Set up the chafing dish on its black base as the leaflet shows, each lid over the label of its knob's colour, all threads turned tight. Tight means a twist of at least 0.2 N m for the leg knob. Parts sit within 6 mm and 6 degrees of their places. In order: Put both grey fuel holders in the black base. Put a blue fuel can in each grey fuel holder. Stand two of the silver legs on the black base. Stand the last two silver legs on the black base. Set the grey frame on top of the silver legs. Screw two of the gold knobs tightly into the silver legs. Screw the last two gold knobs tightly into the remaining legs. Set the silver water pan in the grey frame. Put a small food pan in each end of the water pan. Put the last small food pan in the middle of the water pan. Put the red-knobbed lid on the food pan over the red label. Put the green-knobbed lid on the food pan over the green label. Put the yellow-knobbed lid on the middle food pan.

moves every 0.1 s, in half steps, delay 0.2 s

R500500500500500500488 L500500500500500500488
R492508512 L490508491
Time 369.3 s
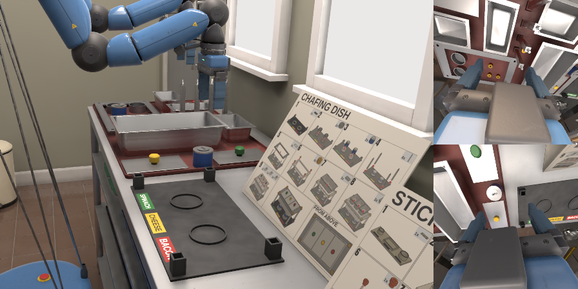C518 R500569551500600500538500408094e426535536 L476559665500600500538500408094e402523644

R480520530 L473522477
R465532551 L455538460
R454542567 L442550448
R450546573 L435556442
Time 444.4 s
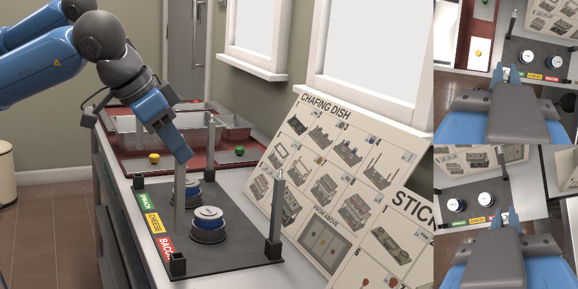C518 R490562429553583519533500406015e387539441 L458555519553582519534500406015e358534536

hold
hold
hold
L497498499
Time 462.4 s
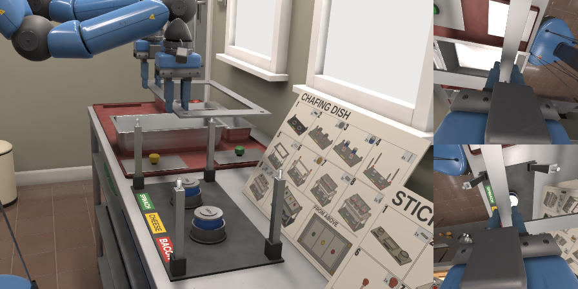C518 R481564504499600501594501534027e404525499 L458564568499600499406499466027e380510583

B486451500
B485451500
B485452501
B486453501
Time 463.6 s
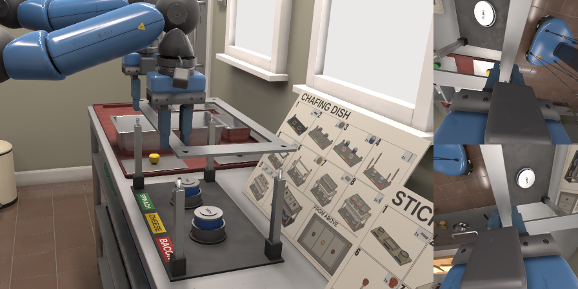C518 R485564447499600501594501535027e407525443 L461564510499600500406499466027e383510527

B496488500
B498493500
hold
hold
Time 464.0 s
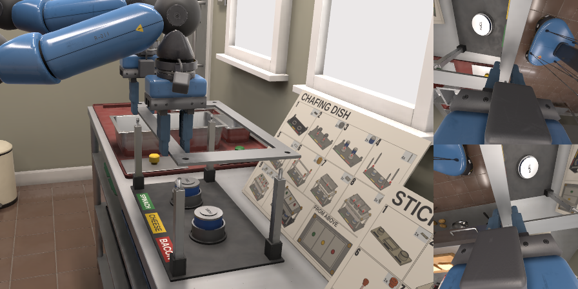C518 R485564439499600501594501535027e408525434 L462564502499600500406499466027e384510518

R490502502500500500500 L493504503500500500500
R484510498500502500500 L489512500500502500500
R488518496 L490518498
R497518497 L497518497
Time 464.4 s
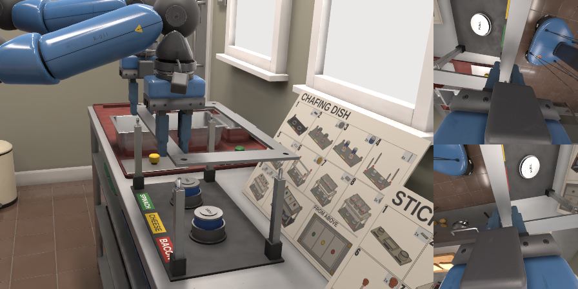C518 R484565440498600500594502534027e408525434 L461565503498600499406498466027e384510518

R499514498 L499514498
R500508500 L500510500
R499502503 L498504501500500496500
R499498503501500497500
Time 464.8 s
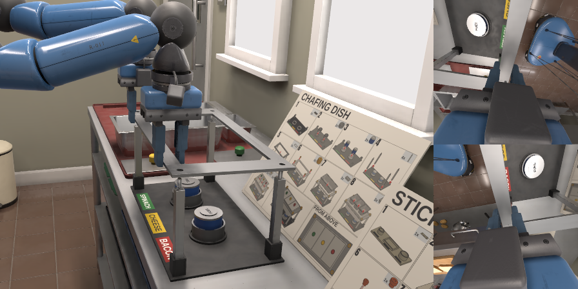C518 R483569439498600501594502534027e406527434 L460569502498600499406498467027e383511519

hold
hold
hold
hold
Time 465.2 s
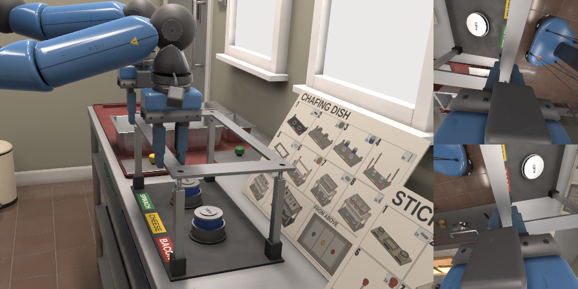C518 R483570439499600501594501534027e405527434 L460570503498600499406498466027e382512518

R497504503502502495500 L500504504502502495500
R494510507 L499512509501502493500
R496516506 L498518505
R497520503501500497500 L496522502501500497500
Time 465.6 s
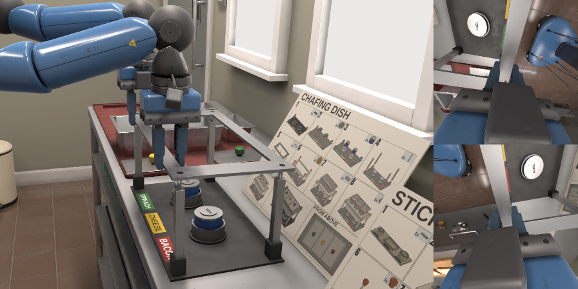C518 R483571440501600501594499533027e404528434 L460571503500600500406500467027e381514519

R496522500 L497524499
R497520499 L497524499
L497518499
hold
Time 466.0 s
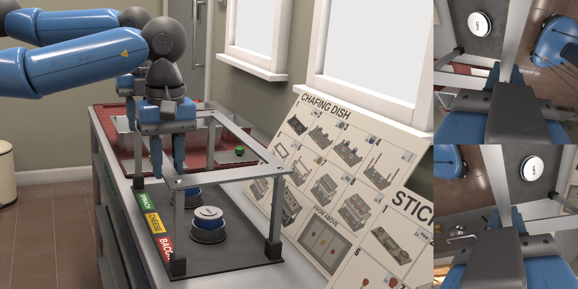C518 R483576440504600503594496533027e402530434 L460575504503600502406504467027e380514519

hold
hold
R498498501501498502500 L496504500500500500500
R498496501501498497500 L497502499501500497500
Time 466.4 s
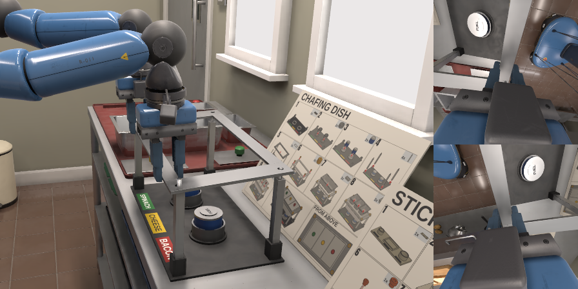C518 R483576440504600503594496533027e401530434 L460575504504600502406504467027e380515519

R501496502505500496500 L498498501504500494500
R501494502506500493500 L498494501506500493500
R499494503 L498492501504500494500
R499494503503500497500 L498496501
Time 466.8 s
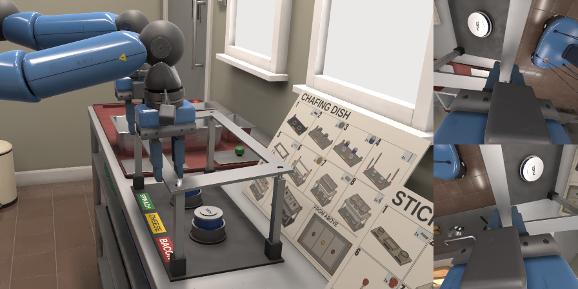C518 R483576440506600503594494533027e400530434 L460576504506600503406506467027e378517519

R501496502
hold
hold
L500496500
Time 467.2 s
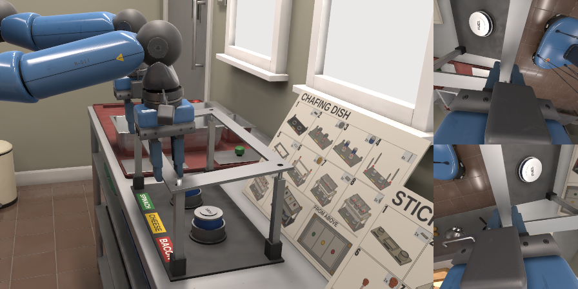C518 R483576440507600504594492533027e400531434 L460575504507600504406508467027e378517519

hold
R500496500502500499500 L500498500500500500500
R500496500500500500500
R500496500500500500500 L500498500498500501500
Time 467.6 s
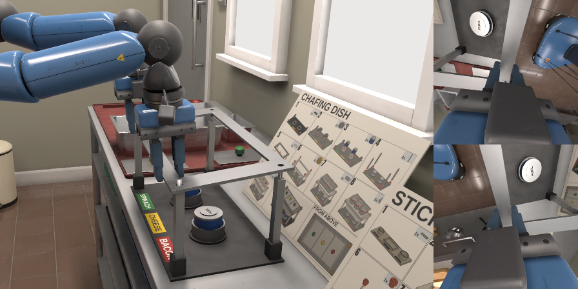C518 R483576440506600504594493533027e400531434 L460575504506600503406507467027e378517519

R498496501499500503500 L500500500499500503500
R498496501500500504500 L500500500498500505500
R498498501500500504500 L497500499498500505500
R498496501499498503500 L497498499499500503500
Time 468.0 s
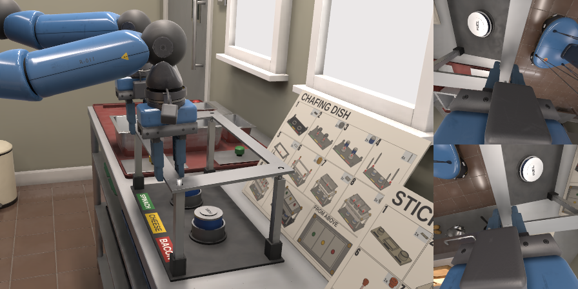C518 R483576440503600503594496533027e402529434 L460576504503600501406503467027e380515519

R498496501499500503500 L498498501499500503500
R498498501499500503500 L500500500499500503500
hold
hold
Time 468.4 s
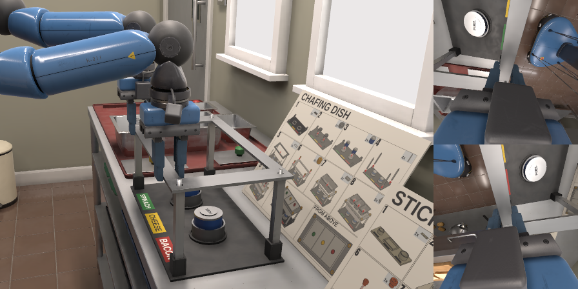C518 R483576440499600501594501533027e404528434 L460576504499600499406499467027e382512519

hold
R498500501500500500519 L498500501500500500519
hold
hold
hold
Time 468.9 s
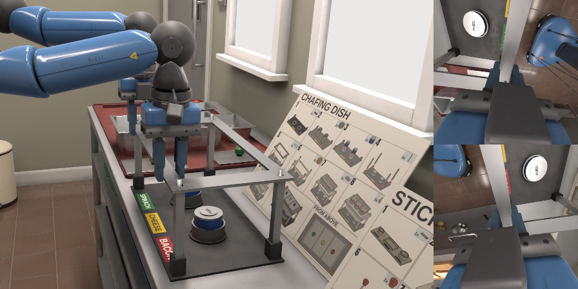C518 R483576440499600501594501533027e404528435 L460576504498600499406498467027e383512519

L500500500
hold
R500496500 L499496498
R499482503500504500500 L496484500500494500500
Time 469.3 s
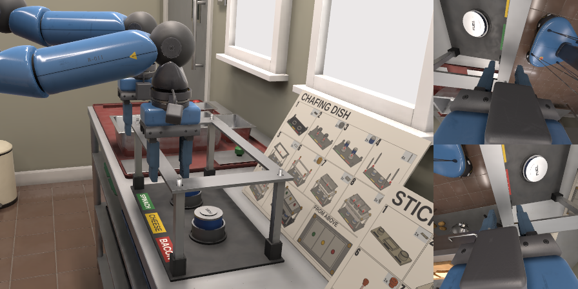C518 R483576440499600501594501533046e404528435 L460577504499600499406499467046e383512519

R497470508500510500500 L492474501500488500500
R494472518500522500500 L486474503500478500500
R494480526500532500500 L480480504501470502500
R491490532498534501500 L477486503501466502500
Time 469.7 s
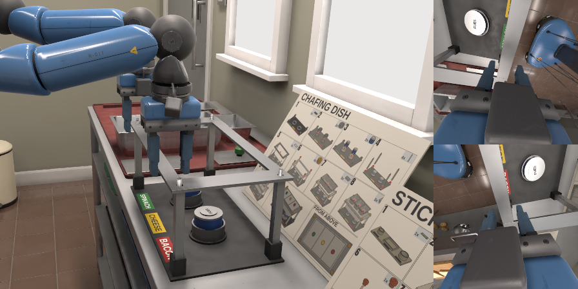C518 R483573441499600501595501530046e405528435 L460573504499600499407499462046e382513519

R490496534500534500500 L477490501500464500500
R490498534500534500500 L475490502500464500500
R490498534500536500500 L473490503500464500500
R490498534500536500500 L473490503500464500500
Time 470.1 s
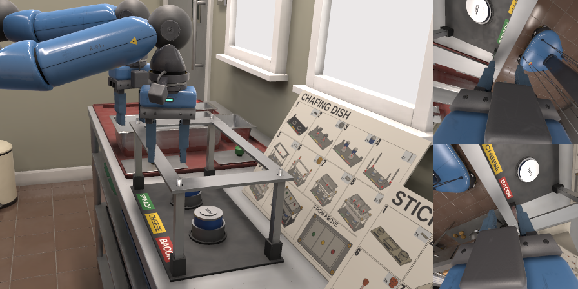C518 R481570449499600501600501502046e403528438 L454570505499600499422498438046e376519520

R490498534501534502500 L473492503501464502500
R490498534501534502500 L476492504501466502500
R492498534500534500500 L477492503502468499500
R494498526500526500500 L479494502500474500500
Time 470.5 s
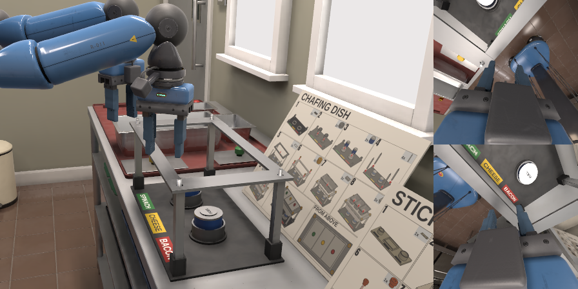C518 R479570456499600501597501475046e403528441 L449568505499600499442498419046e372523521

R494498518500518500500 L486494502500480500500
R498498510500510500500 L492496501
L497500499
hold
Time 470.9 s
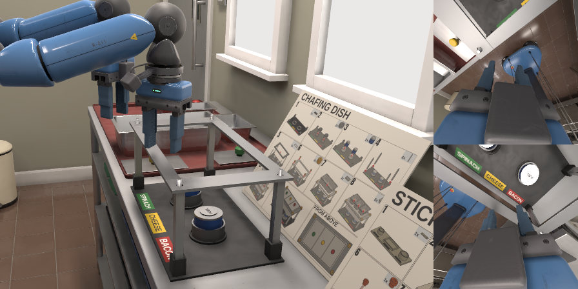C518 R478570462499600501591501458046e402528443 L445567506499600499458499409046e369526521

hold
hold
hold
B500501500
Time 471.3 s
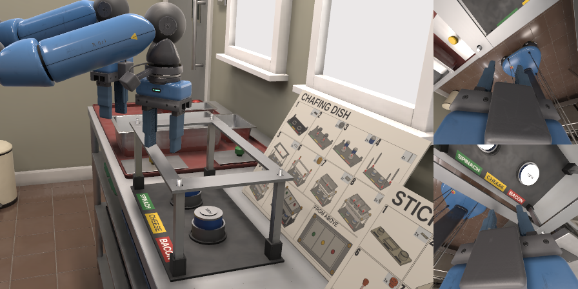C518 R478570462499600501591501458046e402528443 L445567506499600499458499409046e369526521

B502505500
B505512500
B509519499
B511525499
B513531500
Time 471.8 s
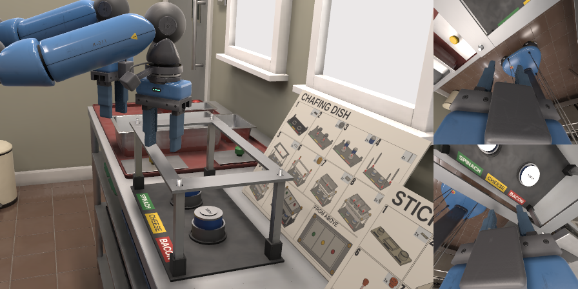C518 R478570463499600501591501458046e402528446 L445567507499600500458500409046e369526524

B515537500
B518542499
B520546499
B522550499
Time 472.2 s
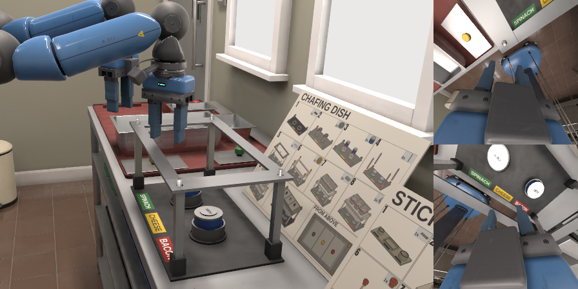C518 R479570481499600501591501458046e403528465 L446567525499600500457499410046e370526543

B523553499
B524557499
B526560499
B527563499
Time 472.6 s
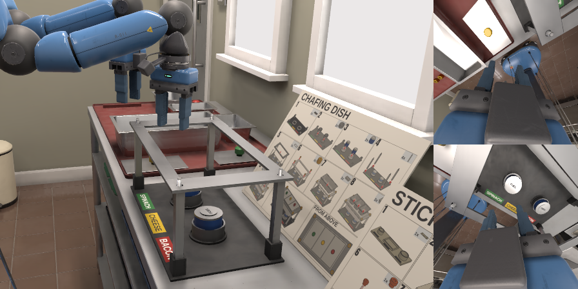C518 R480570505499600501590501457046e405528490 L447567549499600500457499410046e371526569

B527564499
B528565499
B528565498
B528565498
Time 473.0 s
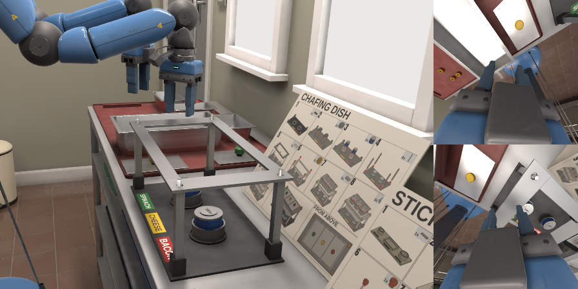C518 R481570531499600501590501457046e406528513 L449567575499600499457499410046e373526591

B527564499
B527563499
B526561499
B524557499
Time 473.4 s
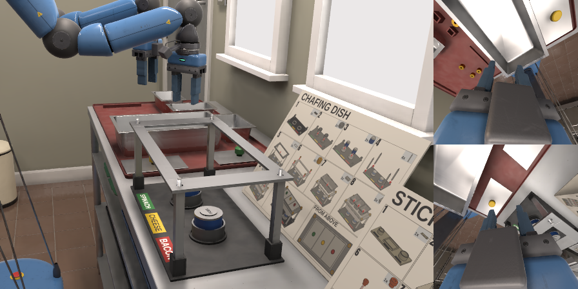C518 R483570562499600501590501457046e407528544 L451567606499600499456499410046e375526622

B523554499
B522550499
B520546499
B518541499
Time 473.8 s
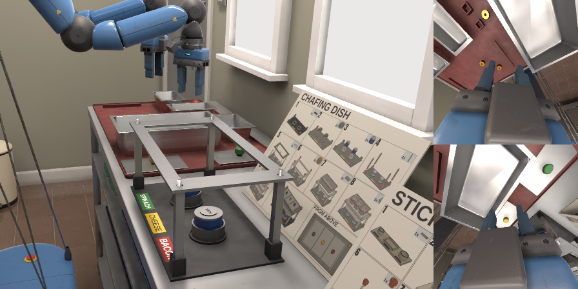C518 R485570590499600500590501456046e409528572 L452567634499600499456499410046e377526650

B515536500
B513531500
B511525500
B508519499
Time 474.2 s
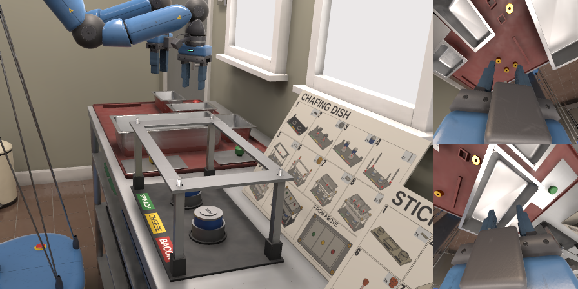C518 R486570609499600500590501456046e410528592 L454567654499600499456499410046e378526671

B505512499
B502506500
hold
hold
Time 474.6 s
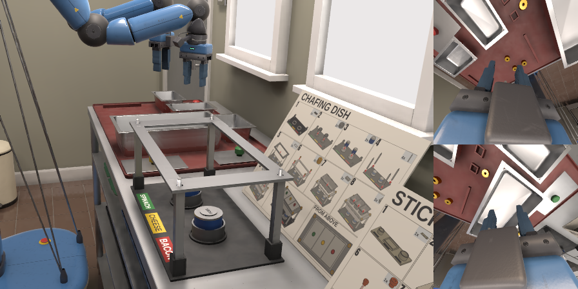C518 R487570619499600500590501456046e411528602 L455567664499600499456499410046e379526680

hold
hold
hold
hold
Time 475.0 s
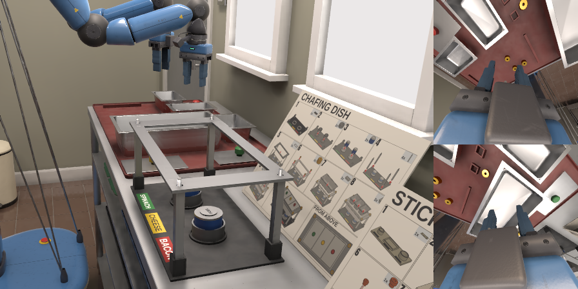C518 R487570618499600501590501456046e411528602 L454567663499600500456499410046e379526680

hold
hold
hold
R497508508500510500500 L494512500500492500500
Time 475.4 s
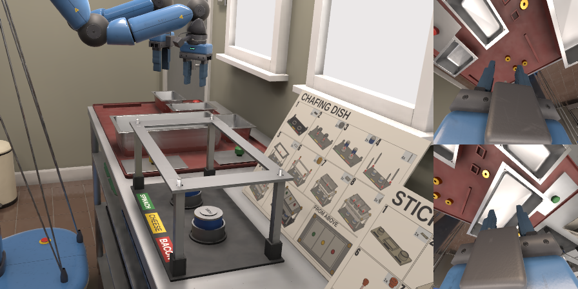C518 R487570619499600501590501456046e411528602 L455567664499600499456499410046e379526680

R493516520500520500500 L486528502500482500500
R490524532500528500500 L480540504500474500500
R489528537500534500500 L476548505500470500500
R487530538500536500500 L474552504500468500500
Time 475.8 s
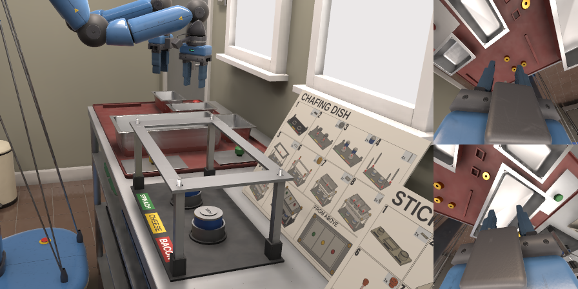C518 R486572621499600501586501450046e410529603 L453570663499600499462499408046e377527681

R489530537499536498500 L473554503500466500500
R489530537500536500500 L473554503502466499500
R489530537500536500500 L473552503502468499500
R489530537500538500500 L474552504500468500500
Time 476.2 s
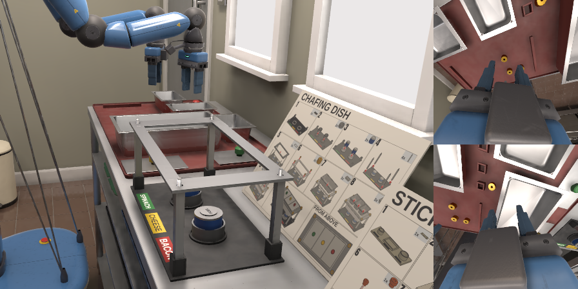C518 R483579630499600500567501426046e408529606 L447583665499600499489499401046e369532682

R487530538500536500500 L474554504500466500500
R490530534500534500500 L474554504500466500500
R493532529500528500500 L474552504500468500500
R494534518500516500500 L477548503500472500500
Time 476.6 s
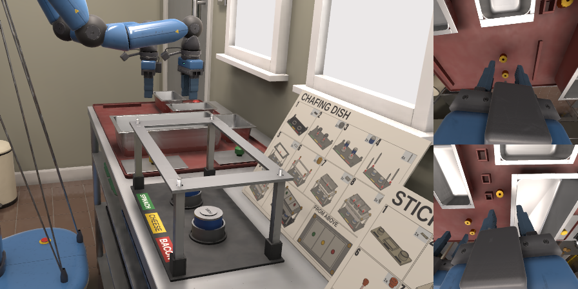C518 R481586638499600500544501410046e407529609 L441595665499600500514500401046e363536683

R496532506 L483546501500476500500
R498520501 L491540499
L496534500
L498520501499500498500
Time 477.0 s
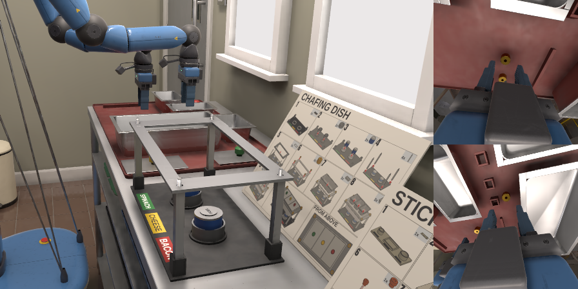C518 R480593641499600500535500406046e407529610 L437605666499600500534500406046e360537684

hold
hold
hold
hold
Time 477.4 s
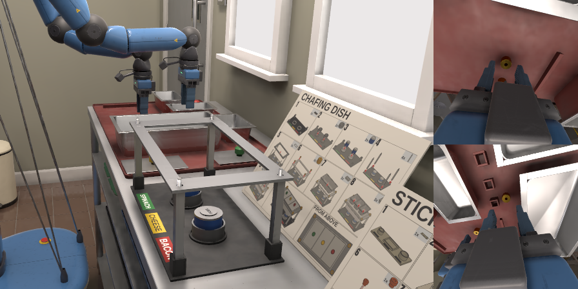C518 R480594641499600500535501406046e407529610 L437609666500600500534500406046e360537684

hold
hold
R500500500 L501500502
hold
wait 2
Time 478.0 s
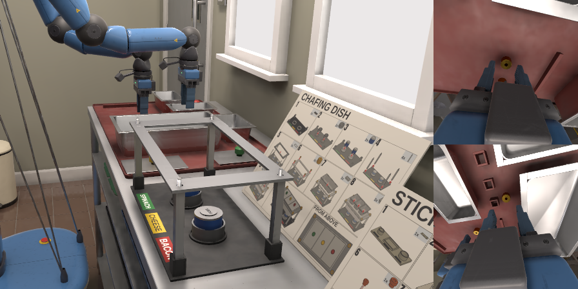C518 R480594641499600500535500406046e407529610 L437609666500600500534500406046e360537684

R500500500500492500500 L502514499
R500500500500482500500 L502526499
R500498500500474500500 L502530499502502499500
R500498500500468500500 L500526500
R499500498502464499500 L500518500500500500500
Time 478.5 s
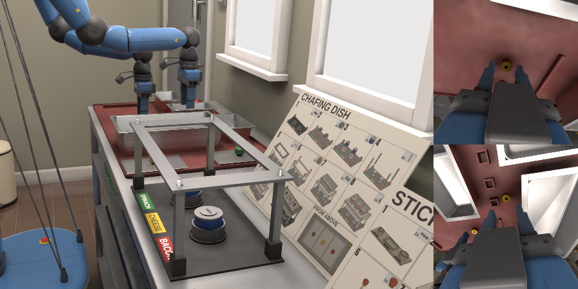C518 R480594641499600500543501410046e407529610 L437613666500600500534500406046e361536684

R499500498502464499500 L500508500
R500500500499464498500 L500502500
R500498500499464498500
R500498500500464500500
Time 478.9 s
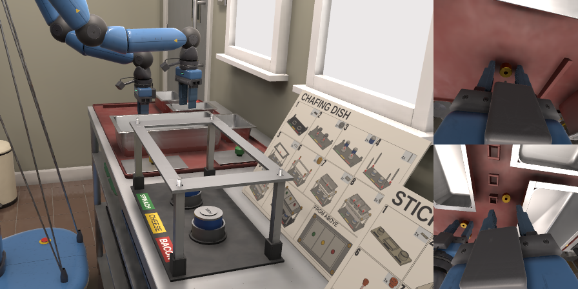C518 R480594641499600501563501422046e407529610 L437616666500600500533500406046e362536684

R500500500500466500500
R500500500500466500500
R499500498500464500500
R500498500500464500500
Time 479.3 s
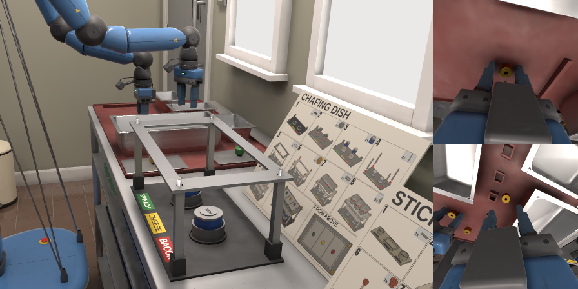C518 R480594641500600500582500443046e407529610 L437616666500600500533500406046e362536684

R500498500500466500500
R500500500500466500500
R499500498500464500500
R500498500499466498500
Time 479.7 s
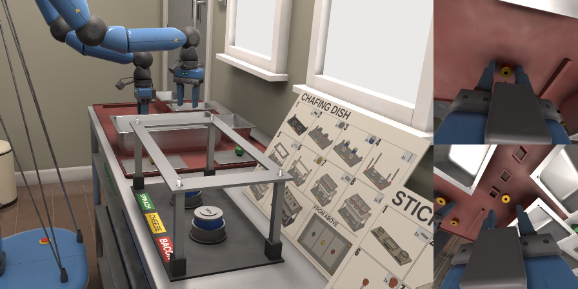C518 R480594641500600500594500467046e407529610 L437616666500600500533500406046e362536684

R500502500499470498500
R500516500500478500500
R500530500500490500500
R500542500
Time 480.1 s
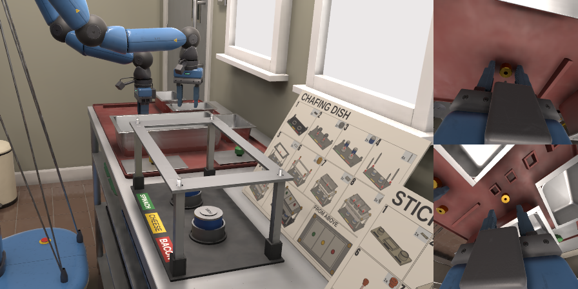C518 R480594641500600500600500492046e407529610 L437616666500600500533500406046e362536684

R500548500500500500500
R500550500
R498550501
R500550500
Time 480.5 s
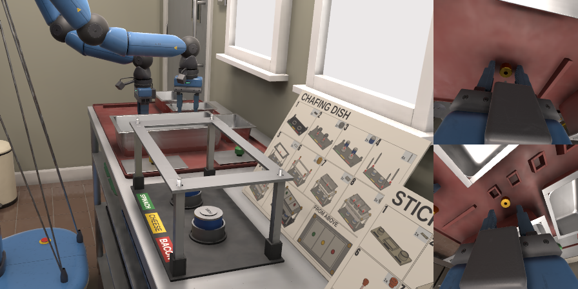C518 R480603641500600500600500497046e408528611 L437616666500600500533500406046e362536684

R500546500
R500534500
R498520501
R500506500
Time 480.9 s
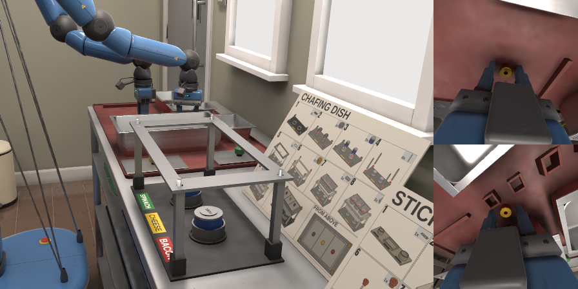C518 R481614641500600500600500497046e412525613 L437616666500600500533500406046e362536684

hold
R499500498
R497500499500500500469 L499500498500500500469
hold
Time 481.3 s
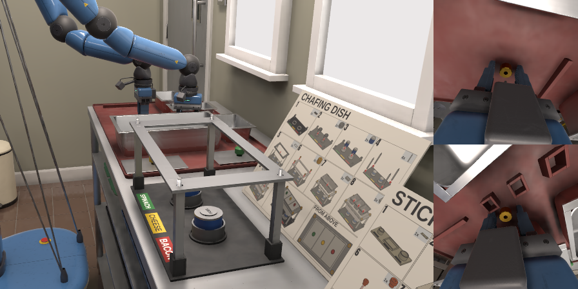C518 R481616641500600500600500497046e414524613 L437616666500600500533500406046e362536684

L500500500
hold
hold
hold
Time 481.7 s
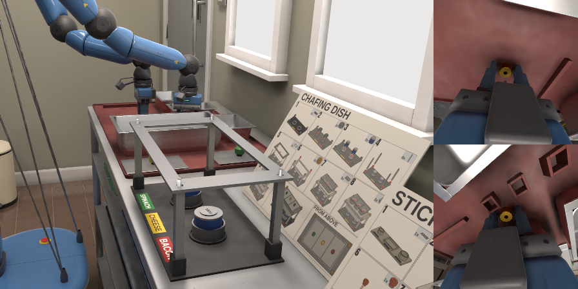C518 R480616641500600500600500497033e413524613 L437617666500600500533500406033e362536683

hold
hold
R500486500 L500488500
R500462500 L501466497500498500500
R500436500 L508450492500488500500
